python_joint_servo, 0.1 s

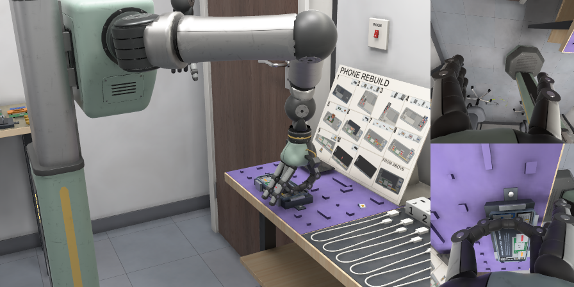R joints 96 43 -122 110 -62 -5 -25, 460 -230 26, -1 1 -100, -100 0 1, 0, tips 0 -8 127, 23 90 139, 0 3 128, -23 87 141. L joints 149 67 -137 132 -84 21 -122, 379 349 254, 0 0 -100, 0 -100 0, 126, tips 0 76 145, 23 -74 147, 0 -74 147, -23 -74 147. Torso joints 706. Base. Camera -225 -1324 632, 36 87 -34, 92 -40 -4
right.servo_j([1.671, 0.747, -2.124, 1.922, -1.085, -0.084, -0.434])
right.gripper.move(0.000)
right.move_thumb(0.000, -0.008, 0.127)
right.move_index(0.023, 0.090, 0.139)
right.move_middle(0.000, 0.003, 0.128)
right.move_ring(-0.023, 0.087, 0.141)
left.servo_j([2.594, 1.169, -2.386, 2.310, -1.457, 0.362, -2.134])
left.gripper.move(0.126)
left.move_thumb(0.000, 0.076, 0.145)
left.move_index(0.023, -0.074, 0.147)
left.move_middle(0.000, -0.074, 0.147)
left.move_ring(-0.023, -0.074, 0.147)
torso.move(0.706)
base.move(0.000, 0.000, 0.000)

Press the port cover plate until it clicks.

right.servo_j([1.698, 0.755, -2.116, 1.947, -1.109, -0.067, -0.419])
right.move_thumb(0.000, 0.011, 0.112)
right.move_index(0.023, 0.086, 0.142)
right.move_middle(0.000, -0.026, 0.103)
right.move_ring(-0.023, 0.089, 0.140)
left.servo_j([2.601, 1.172, -2.383, 2.313, -1.463, 0.367, -2.133])
torso.move(0.705)
